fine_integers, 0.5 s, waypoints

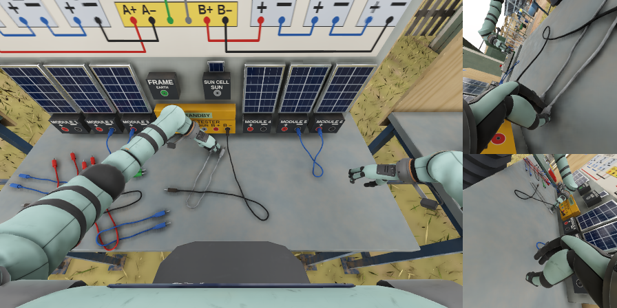R 344 -409 89, 13 -6 -99, 42 91 0, 26, tips 13 20 105, 18 59 105, 4 59 105. L 522 76 20, 24 -13 -96, 33 94 -4, 8, tips 12 -29 104, 17 -49 106, 4 -49 105. Base. Head 0 54. Camera 73 -2 632, 57 0 -82, 0 -100 0
34353,-40921,8858,6532,29294,-490,2644,1276,1994,10466,1830,5902,10536,370,5895,10531,52159,7634,2019,4801,28408,-1286,792,1237,-2884,10432,1748,-4939,10567,397,-4932,10548,0,0,0,-11,9442

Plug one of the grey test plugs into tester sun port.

34295,-40892,8897,6532,29300,-504,2647,1261,2022,10391,1827,5908,10534,451,5911,10510,50609,9303,7801,2372,28379,3116,0,1498,-4646,9748,1658,-3671,10046,380,-4405,10267,-9,-1,1,-17,9437
